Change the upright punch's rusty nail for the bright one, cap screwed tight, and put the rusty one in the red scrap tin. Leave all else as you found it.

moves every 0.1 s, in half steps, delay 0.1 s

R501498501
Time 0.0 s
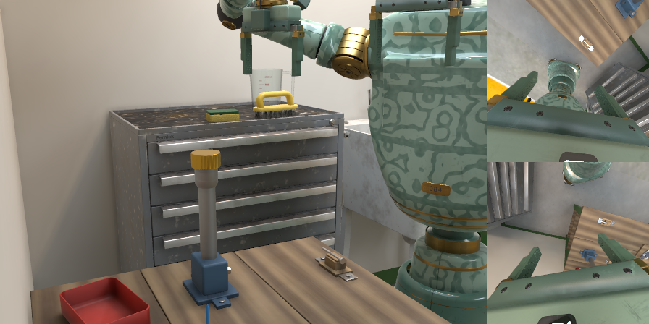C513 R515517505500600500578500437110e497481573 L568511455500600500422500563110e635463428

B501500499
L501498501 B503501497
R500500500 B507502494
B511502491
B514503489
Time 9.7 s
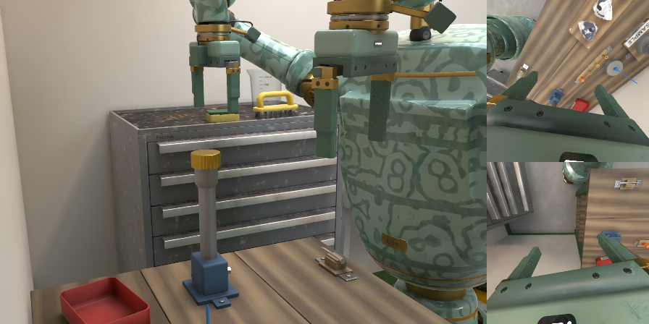C513 R487533498500600500560500420110e486491569 L533532392500600500435500424110e599494371

R489500500501454499460e502494496 L475498526500516500500
R483502500503430497460e506484495 L456500544500524500500
R479502501506412497464e503484489 L440500562500532500500
R476504501507406496500e495494483 L430500572501534501500
R475504499507404499500e488506481 L426500573501534501500e411520546
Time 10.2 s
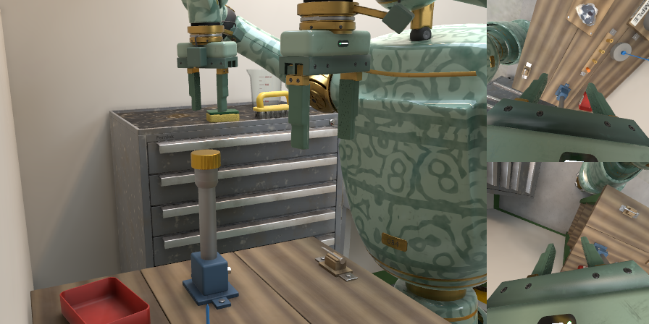C513 R483533498501600503591500459035e486489567 L523532401500600500422500437075e588494375

R475504499508402500500e490506490 L424500574500534500500e408530554
R472504499507400502500e482522484 L424502577500534500500
R472502499507402502500e479532487 L424500577500534503500e419524574
R472504499507402504500 L424500574500534503500e420528581
R472504496505404506500 L429500570500534503500e427528588
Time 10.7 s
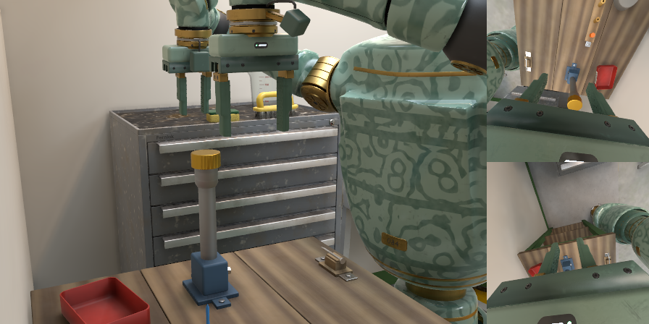C513 R475535497494599510583500556034e481495563 L500532424501600500405501469075e560501397

R473502495504404504500 L433500566500532503500e434536596
R473502495503404506500 L450500550501526501500e451534582
R472504494501402507500 L471502530500520500500e470526559
R473504492500402508500 L487500512
R475504491500402508500 L496500504
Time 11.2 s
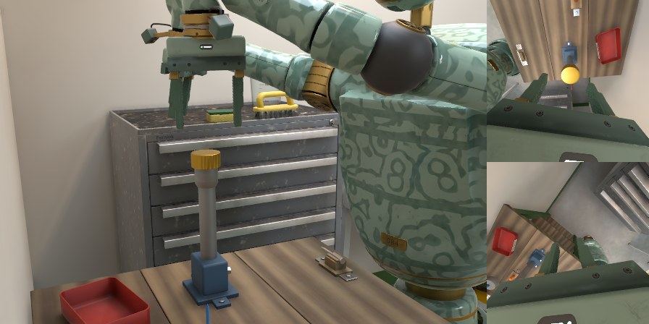C513 R467536496482598501504500600034e478507564 L487532437501600500400501493075e548507416

R476502492497402508500 L500498500
R476502492496402507500
R476504492494402505500
R478504491494402505500
R482502492493402504500
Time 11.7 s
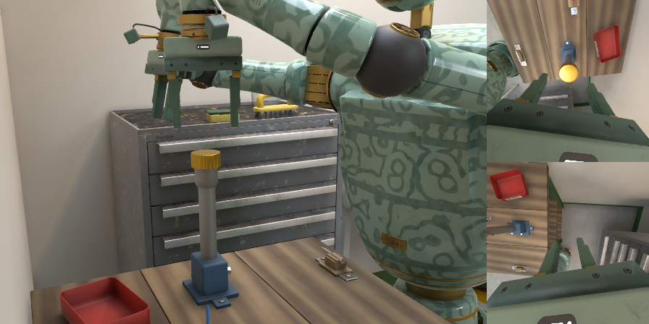C513 R460537493484597480422501563034e477520567 L486532438500600500400500493075e548507416

R485502492493404504500
R487502495494422503500
R492502497496446501500
R497500497497470500500
hold
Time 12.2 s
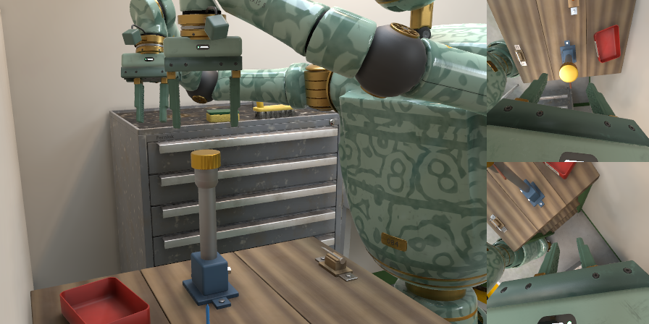C513 R456538492501595469400500497034e476526565 L486532437500600500400500493075e548507416

hold
hold
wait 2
L503498500
hold
R501498501
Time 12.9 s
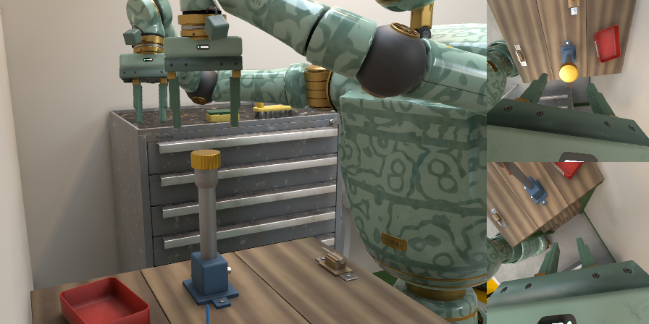C513 R456538492501595469400500496034e476526565 L486532437500600500400500493075e548507416

hold
R503498500
R503498500 L501500501500500500491
L501512501
L499526501
L497544500
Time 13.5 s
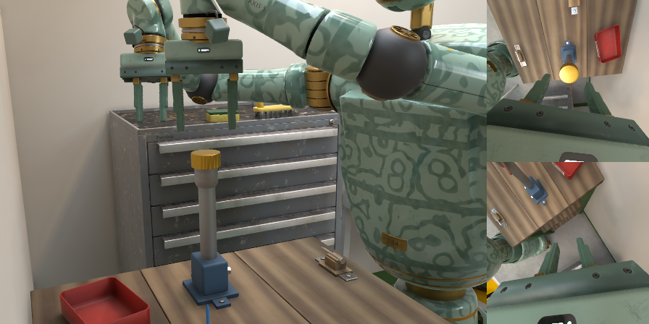C513 R456537492501595469400500496034e476526565 L486535438500600500400500493066e548510415

L500556500
L500548500500500503500
L500532500
L501516501500500500500
hold
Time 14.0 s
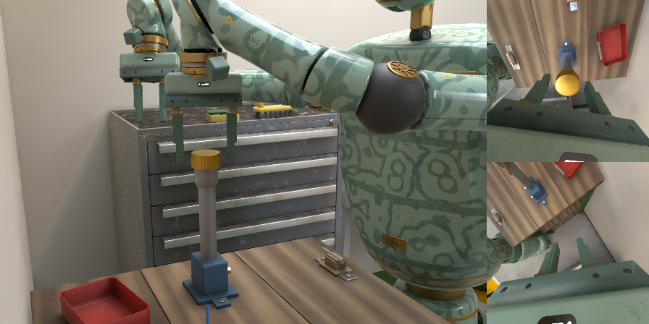C513 R456537492501595469400500496034e476526565 L486546437499600500400499493066e548519412

hold
L503498500500500500460
L503498500500500500460
L500498500500500500460
L503498500500500500460
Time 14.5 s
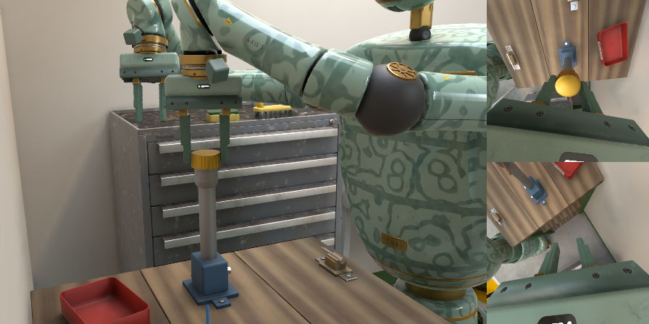C513 R456537492501595469400500496034e476526565 L486546438500600500400500493045e547520412

L503498500500496500490
L503498500500474500490
L501498501500446500490
L501498501501418499500
L501498501501400499500
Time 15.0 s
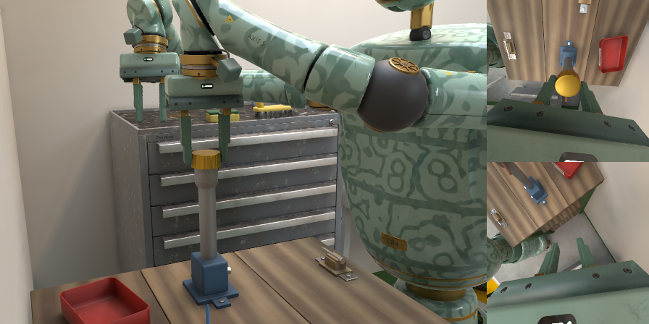C513 R456537492501595469400500496034e476526565 L486546438499600500409499458045e548517411

L503498500500392497500
L503498500500392497500
L501498501503394497500
L503498503503394497500
L503498503503392497500
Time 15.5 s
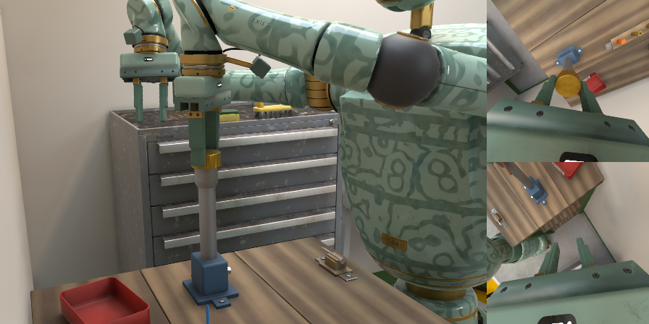C513 R456537492501595469400500496034e476526565 L486546437499600500479499402045e550510409

L503498503503394497500
L503498503503392497500
L503498503501394499500
L501498504501394499500
L501498504501396499500
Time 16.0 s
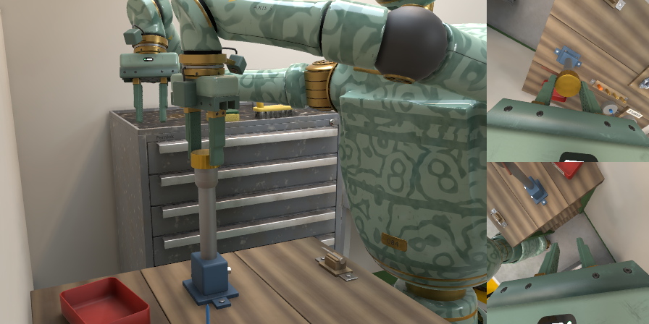C513 R456537492501595469400500496034e476526565 L486546437500600500579500438045e552501410

L501498504501394499500
L501498504501394499500e501490504
L501498504501394499500e501496501
L501498504501394499500e499502501
L501498504501394499500e497506500
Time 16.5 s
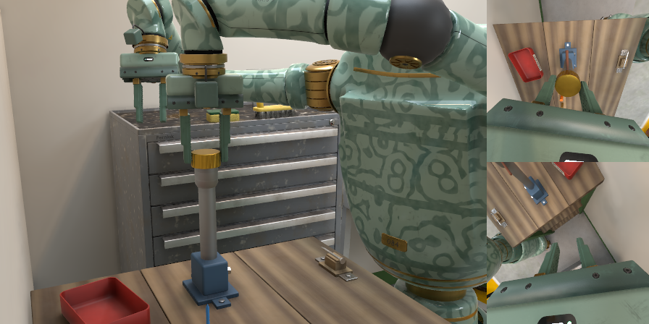C513 R456537492501595469400500496034e476526565 L486545437499600500593501535045e553498411

L501498504503394497500e500504500
L501498504503394497500e496502504
L501498504503394497500e500498503
L501498504503394497500e500500503
L501498504501396499500e500504500
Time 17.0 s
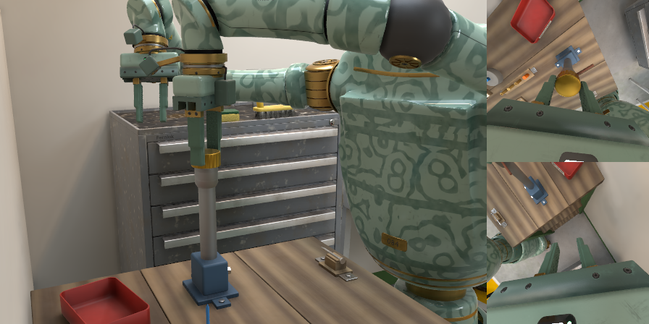C513 R456537492501595469400500496034e476526565 L486545437500600499529501596045e553498411

L501498504503394500500e496506498
L501498504503394500500e500502497
L500498503503394500500e499498501
L500498503503394500500e500500500
L500498503503394500500e501500499
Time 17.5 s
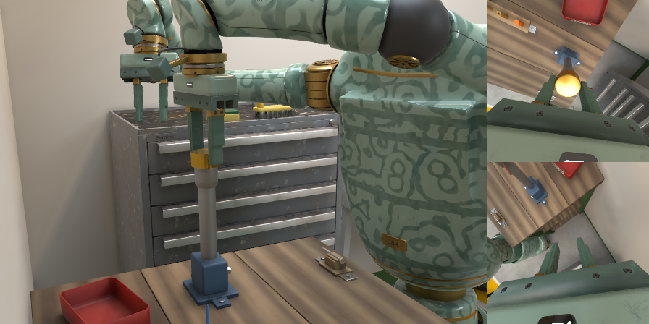C513 R456537492501595469400500496034e476526565 L486545437500600499434501575045e553498411

L500498503503394500500
L501498504503394500500
L501500504500398500500
L501500504500412500500
L501500504500432500500
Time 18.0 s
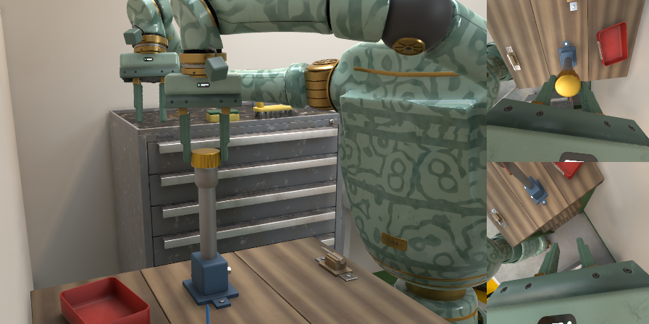C513 R456537492501595469400500496034e476526565 L486545437500600500401500486045e554494413

L501500504500462500500
hold
hold
L501500504500502500510
hold
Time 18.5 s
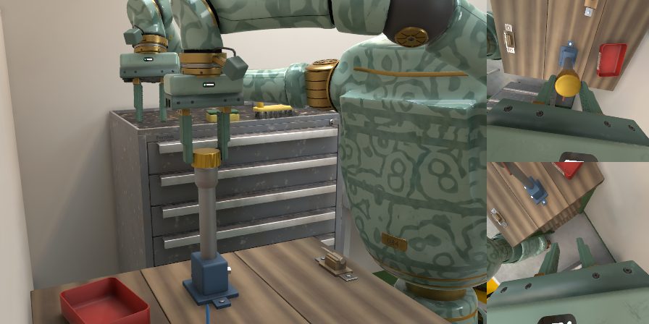C513 R456537492501595469400500496034e476526565 L486545437500600500407500462055e554491414

hold
hold
L501498499500504500500
L501498499500528500500
L501498499500554500500
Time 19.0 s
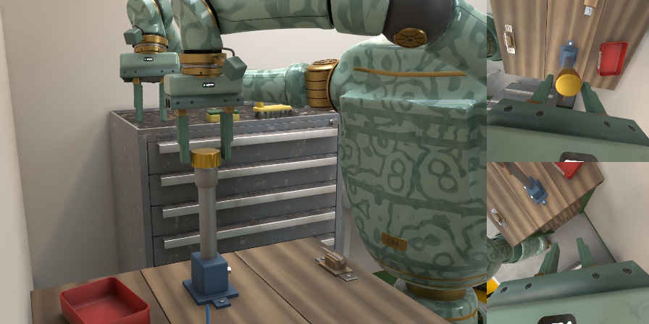C513 R456537492501595469400500496034e476526565 L486545438500600500404500471055e554492414

L501500501501580501500
L501500501501598501500
L501498499499606501500
L501498499499606501500
L501500501499604501500
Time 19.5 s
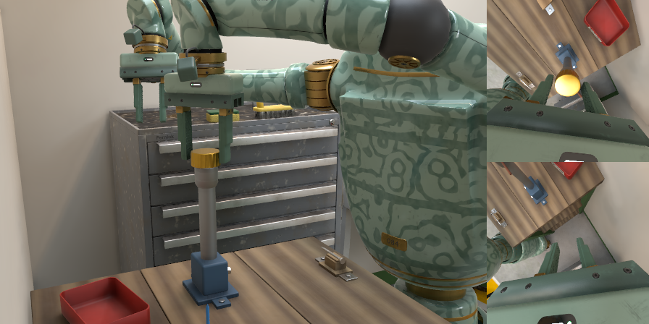C513 R456537492501595469400500496034e476526565 L486545437500600500413500549055e553498411

L501500501499604501500
L501498499500606500500
L501498499500606500500
L501500501500606503500
L501500501500606503500
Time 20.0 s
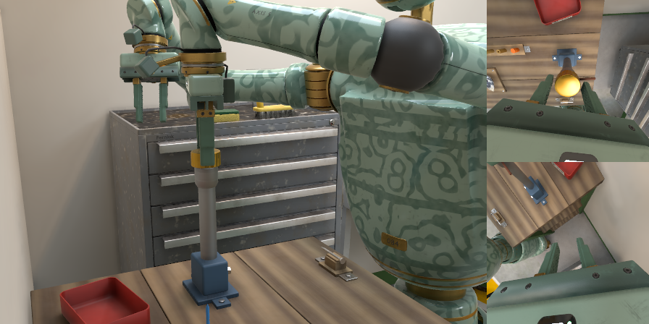C513 R456537492501595469400500496034e476526565 L486545438500600500505500600055e551507409

L501500499499606501500
L501500499499606501500
L501498501499606501500
L501498501499608501500
L501500501499606501500e497508503
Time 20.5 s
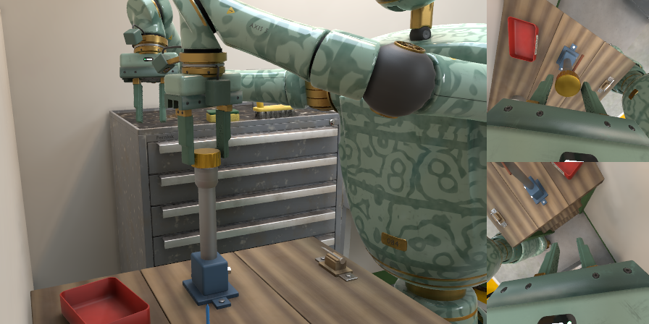C513 R456537492501595469400500496034e476526565 L486545437500600500583500556055e549513410

L501500501499606501500e501498499
L501498499499606501500e501496499
L501498499500604503500e499498499
L501498501501606501500e500500500
L501500501499608501500e500500500
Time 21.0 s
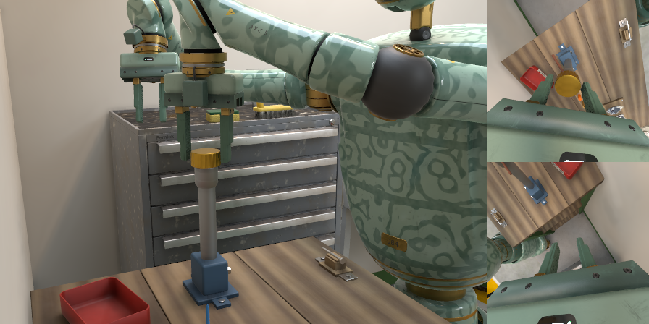C513 R456537492501595469400500496034e476526565 L486545438500600501587500450055e549514410

L500500500499606501500e503498500
L501498499500606503500e497502500
L501498501500606503500e501504499
L501500501499606501500e500498500
L501498501499606501500e500498500
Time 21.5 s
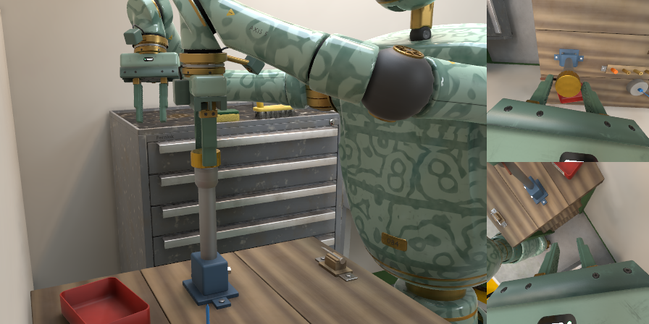C513 R456537492501595469400500496034e476526565 L486545438500600500504500400055e549514411

L503498500500606500500e499500501
L501498499501608501500e500500500
L500498500500608503500
L501500501500606503500
L501502501499602501500
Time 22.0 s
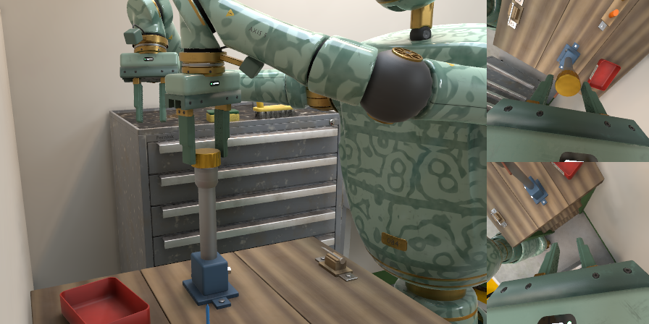C513 R456537492501595469400500496034e476526565 L486545438500600500423500437055e549515411

L501500499499588501500
L501498499500568500500
L501498501500536500500
L501498501500512500500
hold
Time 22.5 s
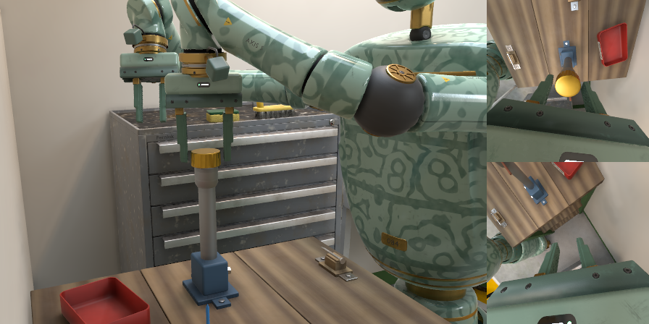C513 R456537492501595469400500496034e476526565 L486545438500600500400500494055e547520413

L500500500500498500460
L500500500500498500460
L501498501500500500460
L501498501500500500490
L501498501500496500490
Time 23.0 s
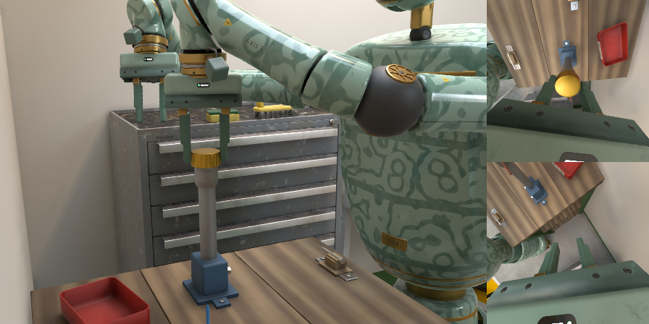C513 R456537492501595469400500496034e476526565 L486545437500600500400500493045e547520413

L501498501500474500490
L501498501500446500500
L501498501499420499500
L501498501500402497500
L501498501501394499500
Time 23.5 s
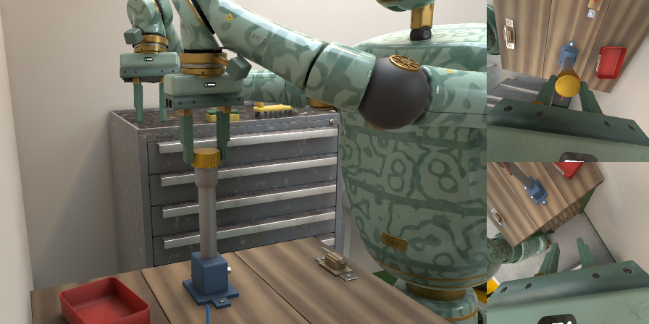C513 R456537492501595469400500496034e476526565 L486545437499600500420500440045e548516411

L501498501501392499500
L501498501500394497500
L501498501503394497500
L503498503503394497500
L503498503503396497500
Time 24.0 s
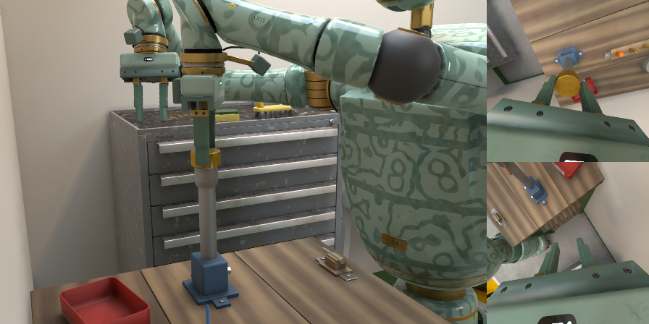C513 R456537492501595469400500496034e476526565 L486545437499600499500499400045e550509409

L503498503501394499500
L501498504501394499500
L501498504501394499500
L501498504501394499500
L503498503501396499500
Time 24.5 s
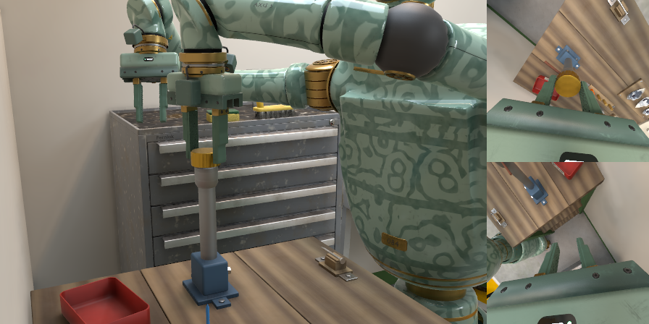C513 R456537492501595469400500496034e476526565 L486545437500600500590500457045e552500411

L503498503501396499500e501486504
L503498503501394499500e499498501
L503498503501394499500e497504500
L503496503501394499500e497504500
L503496503501394499500
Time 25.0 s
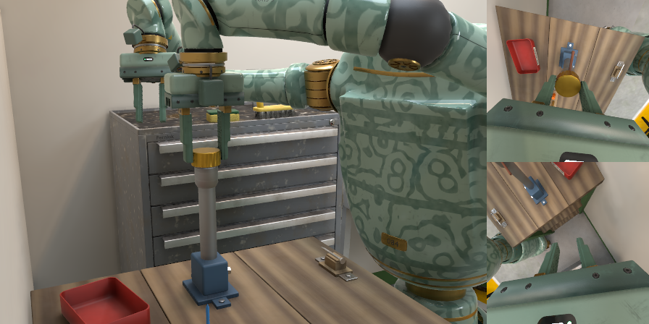C513 R456537492501595469400500496034e476526565 L486545437499600499585501553045e553498410

L501496504503394497500e500494508
L503496503503396497500e499504501
L503494503503394497500e501504499
L503494503503394497500e500504500
L503494503503394500500e499502499
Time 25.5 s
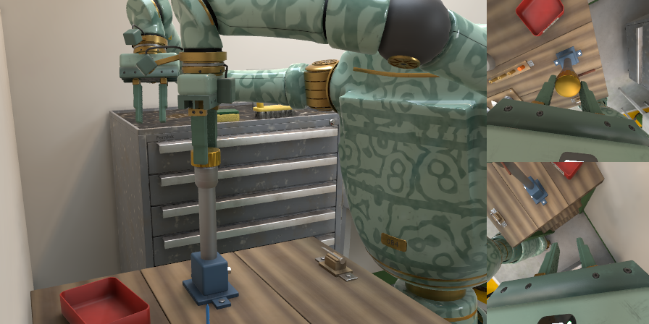C513 R456538492501595469400500496034e476526565 L486545437500600499509501600045e553498411

L503494503503394500500e501496499
L503492503503394500500e500498500
L503492503503392500500e500498500
L503492503503394500500e500498500
L503490503503394500500e504490502
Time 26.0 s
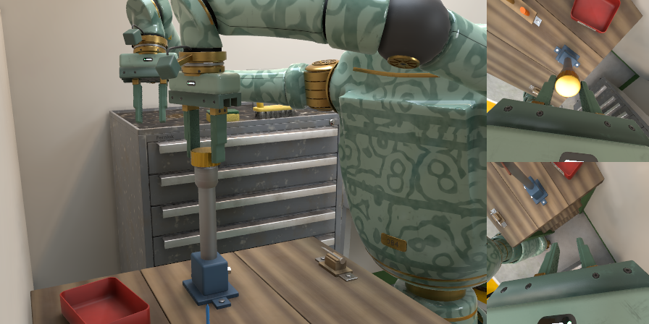C513 R456537492501595469400500496034e476526565 L486545437500600499414500552045e553497411

L503490503501394499500
L503490503501396499500
L503490503500412500500
L503490503500432500500
L503490503500462500500
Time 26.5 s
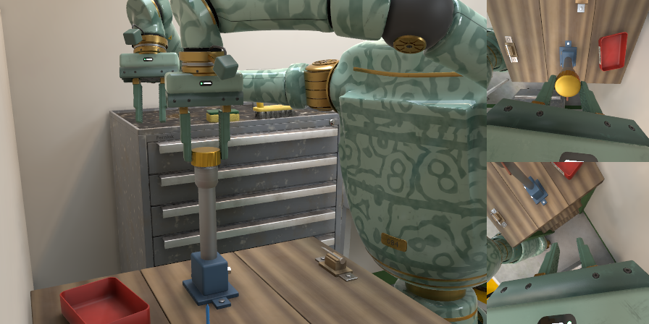C513 R456537492501595469400500496034e476526565 L486545437500600500405500468045e555492413

hold
hold
L503490503500502500511
hold
hold
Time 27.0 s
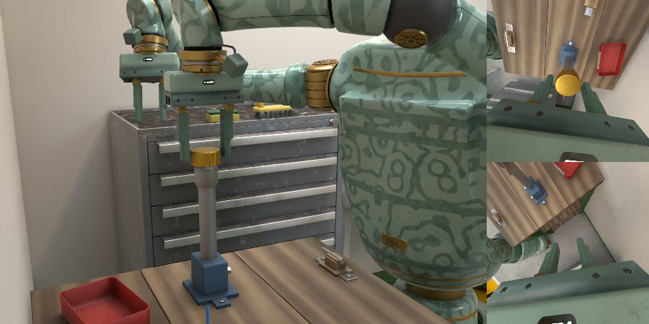C513 R456537492501595469400500496034e476526565 L486543437499600500407500463056e555491414

hold
L500500500500504500500
L500500500500526500500
L503500500500554500500
L503500500499580501500
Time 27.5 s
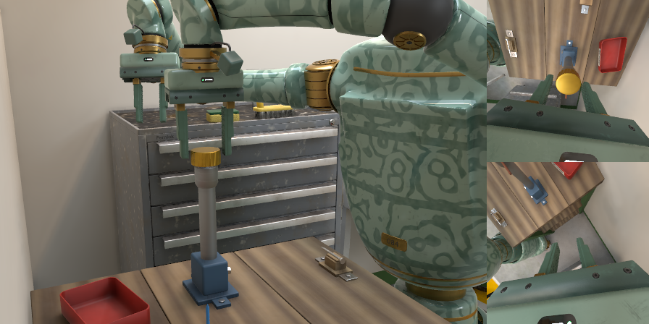C513 R456537492501595469400500496034e476526565 L486543438500600501401500483056e554493413

L501498499499598501500
L500498500500604500500
L500500500500606500500
L501500499500604503500
L501500499500606503500
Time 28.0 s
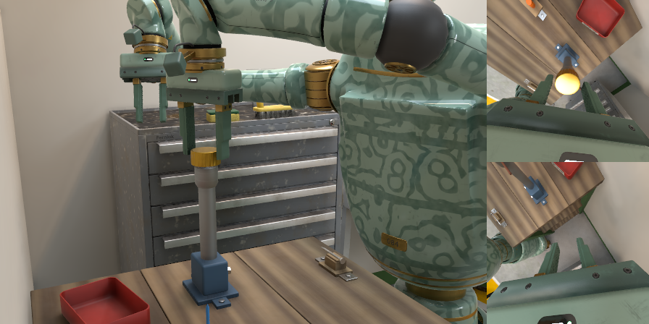C513 R456537492501595469400500496034e476526565 L486544437500600500431500572056e552501410

L503500500499606501500
L501500501499606501500
L501500501499608501500
L501500501499606501500
L500500500499606501500
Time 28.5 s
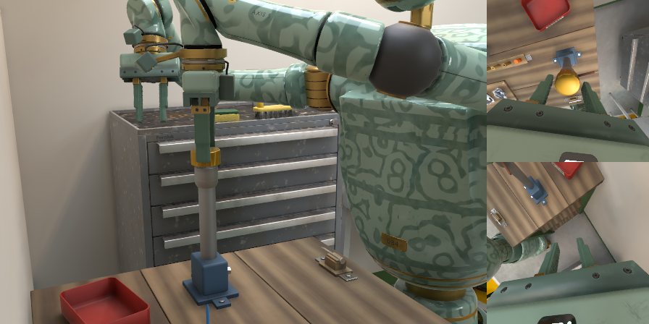C513 R456537492501595469400500496034e476526565 L486544437500600500516500599056e550507410

L500500500500606500500
L503500500499606501500
L503500500500606503500e499514499
L500500500500606503500e501500499
L500498500499606501500e503496500
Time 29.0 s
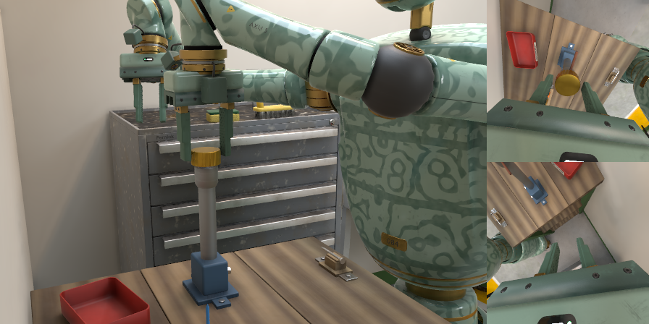C513 R456537492501595469400500496034e476526565 L486544437500600501592500539056e549513410

L501498501499606501500e499500501
L501500501499606501500e500502500
L503500500499606501500e500500500
L503500500499606501500e500502500
L500500500501606501500e500502500
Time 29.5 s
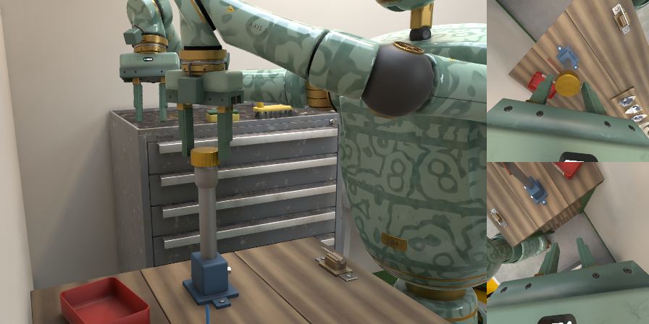C513 R456537492501595469400500496034e476526565 L486544437500600500575500434056e549513411

L500500500501606501500e501502499
L501498501500606503500e503498497
L501498501500606503500e501498499
L500498500499606501500e503500500
L500500500499606501500e499502501
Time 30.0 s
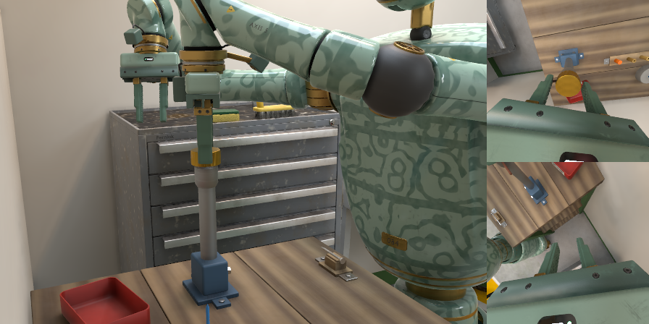C513 R456537492501595469400500496034e476526565 L486544438500600500483500401056e549513411

L501500501499606501500e500504500
L503500500500608503500e500506497
L503500500501608501500
L501500499500604500500
L500500500499588501500
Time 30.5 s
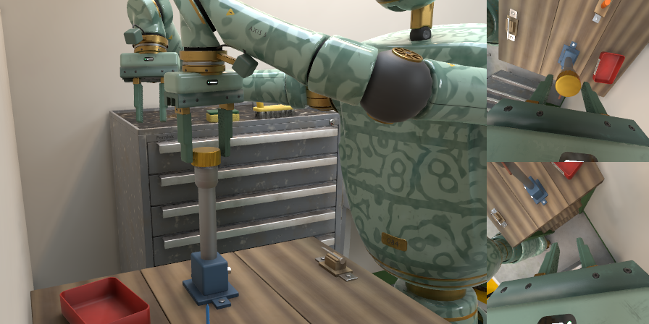C513 R456537492501595469400500496034e476526565 L486545437500600500411500454056e548515411

L501500501500566503500
L501500501500536500500
L501498501500512500500
hold
L501500499500500500460
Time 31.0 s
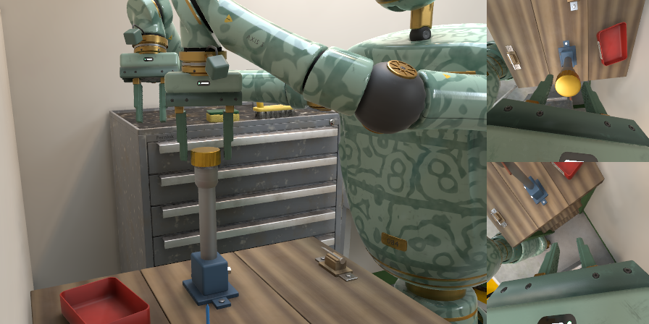C513 R456537492501595469400500496034e476526565 L486545438500600500400500494056e547519413

L501500499500500500460
L501500501500498500460
L501500501500498500490
L501500501500496500490
L501498501500474500490
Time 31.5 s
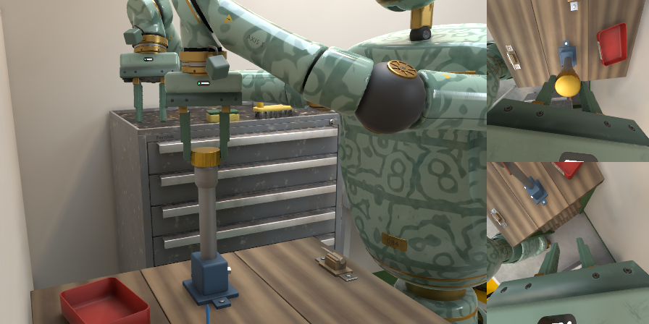C513 R456537492501595469400500496034e476526565 L486545437500600500400500492044e547519413

L501498501500446500500
L501498501500420497500
L501498501500402497500
L501498501501394499500
L501498501501394499500
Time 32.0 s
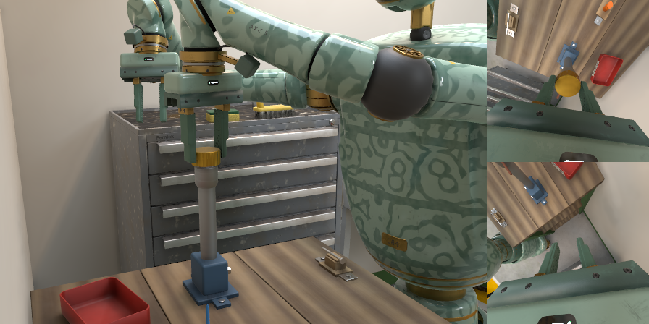C513 R456537492501595469400500496034e476526565 L486545437499600500434499425044e549513410

L501498501503394497500
L501498501503394497500
L503498503503394497500
L503498503503394497500
L503498503503394497500
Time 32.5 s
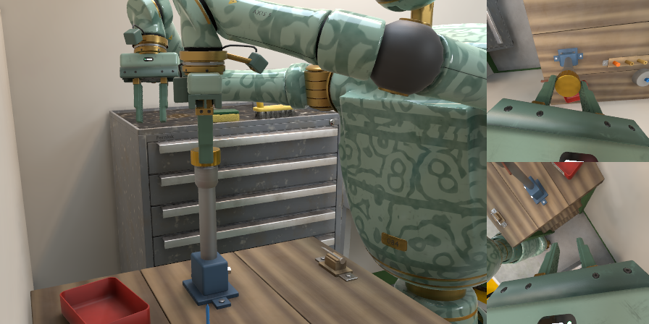C513 R456537492501595469400500496034e476526565 L486545437500600499529500404044e551505410

L501498504501394499500
L501498504501394499500
L501498504501394499500
L503498503501394499500
L503498503501394499500e500494503
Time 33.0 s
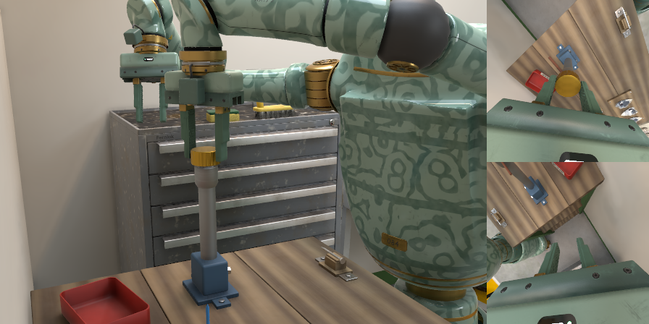C513 R456537492501595469400500496034e476526565 L486544437500600500594500465044e553499411

L503498503501394499500e499504499
L501498504501394499500e496508501
L501498504501394499500
L503496503503394497500e500498503
L503496503503394497500e497506500
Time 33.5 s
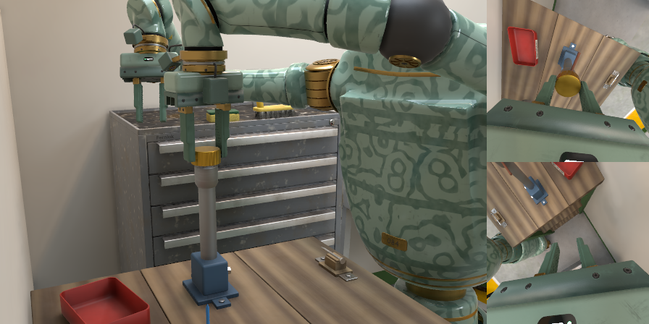C513 R456537492501595469400500496034e476526565 L486544437499600499579501562044e553497411

L503496503503394497500e499502501
L503494503503394497500e500500503
L501494504504394499500e499500501
L501494504503392500500e500500500
L503494503503394500500e501496499
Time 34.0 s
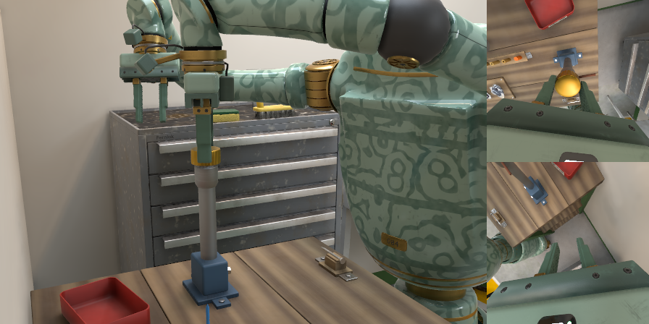C513 R456537492501595469400500496034e476526565 L486544437500600499479501598044e553498411

L503492503503394500500e500498500
L503492503503394500500e499502499
L503492503503394500500e501500499
L503490503503394500500e501494501
L503490503503394500500e504484504
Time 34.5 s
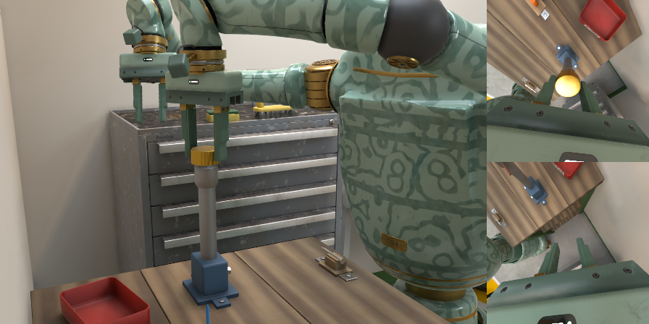C513 R456537492501595469400500496034e476526565 L486543437500600500406500533044e553497411

L501496501501398499500
L501498501499412499500
L501496501499432499500
L501496501500464500500
L501496501500488500500
